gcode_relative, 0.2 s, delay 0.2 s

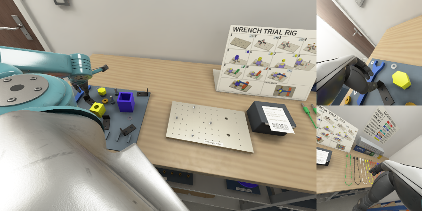R 537 -279 344, 1 1 -100, 100 0 1, 96, tips 15 -12 123, 21 106 124, 4 106 125. L 152 637 67, -3 10 -99, 22 -97 -10, 20, tips 15 -30 124, 21 -64 125, 4 -64 125. Base. Head 50 50. Camera 105 59 519, 42 49 -76, 76 -65 0

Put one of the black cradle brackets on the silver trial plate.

T2 G91 G1 X0.6 Y-0.3 Z-12.1 A0.0 B0.0 C0.0 S19.7
